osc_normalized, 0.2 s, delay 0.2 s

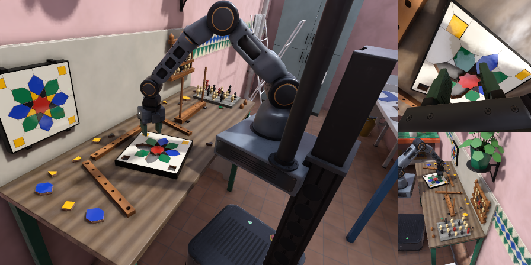R 446 269 79, 1 1 -100, -30 -96 -1, 50. Base. Camera -200 799 561, 52 -69 -50, -76 -64 10

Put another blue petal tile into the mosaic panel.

[-0.021, -0.101, 0.035, -0.001, 0.001, -0.055, -0.06, 0.000, 0.000, 0.000]
